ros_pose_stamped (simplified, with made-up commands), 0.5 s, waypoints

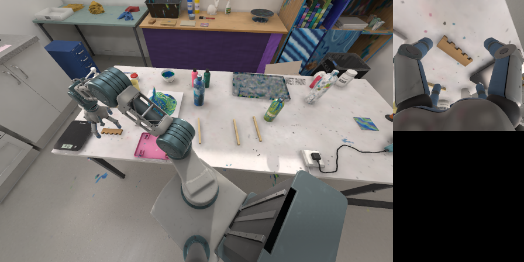R 732 75 100, 20 3 -98, 81 56 19, 146, tips 0 -83 157, 82 0 158, 0 82 157, -83 0 157. Base. Head -50 56. Camera -14 109 776, 36 -43 -83, -77 -64 0
pose: {position: {x: 0.7322, y: 0.0748, z: 0.1003}, orientation: {x: 0.467, y: 0.878, z: 0.063, w: 0.082}}
gripper: {position: 0.1460}
thumb: {thumb_x: 0.0000, thumb_y: -0.0826, thumb_z: 0.1574}
index: {index_x: 0.0822, index_y: 0.0000, index_z: 0.1576}
middle: {middle_x: 0.0000, middle_y: 0.0823, middle_z: 0.1574}
ring: {ring_x: -0.0826, ring_y: 0.0000, ring_z: 0.1574}
base: {forward: 0.0000, left: 0.0000, turn_left: 0.000}
head: {pan: -0.871, tilt: 0.978}

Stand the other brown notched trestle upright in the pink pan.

pose: {position: {x: 0.7336, y: 0.0844, z: 0.0135}, orientation: {x: 0.459, y: 0.888, z: 0.001, w: 0.000}}
index: {index_x: 0.0826, index_y: 0.0000, index_z: 0.1575}
middle: {middle_x: 0.0000, middle_y: 0.0824, middle_z: 0.1573}
ring: {ring_x: -0.0824, ring_y: 0.0000, ring_z: 0.1579}
